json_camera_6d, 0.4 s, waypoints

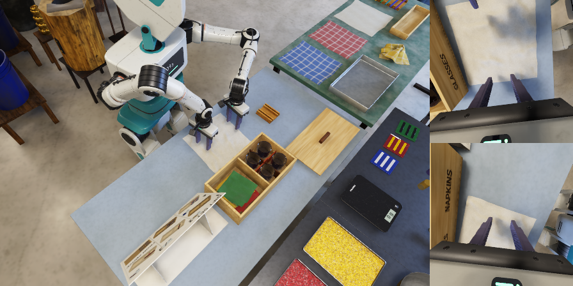R -55 3 1347, -3 54 84, -78 -54 31, 52. L 92 -100 1421, -3 54 84, -65 -65 39, 52. Base. Camera 1211, 4 -54 -84
{"right": {"position": [-0.055, 0.003, 1.347], "rotation": [-0.621, 0.648, -0.441, -0.783, -0.538, 0.313], "gripper": 0.052}, "left": {"position": [0.092, -0.100, 1.421], "rotation": [-0.755, 0.537, -0.375, -0.655, -0.646, 0.393], "gripper": 0.052}, "base": [0.000, 0.000, 0.000]}

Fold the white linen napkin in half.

{"right": {"position": [-0.054, 0.005, 1.350], "rotation": [-0.223, 0.817, -0.532, -0.974, -0.206, 0.092], "gripper": 0.052}, "left": {"position": [0.091, -0.097, 1.428], "rotation": [-0.756, 0.537, -0.375, -0.654, -0.646, 0.393], "gripper": 0.052}, "base": [0.000, 0.000, 0.000]}
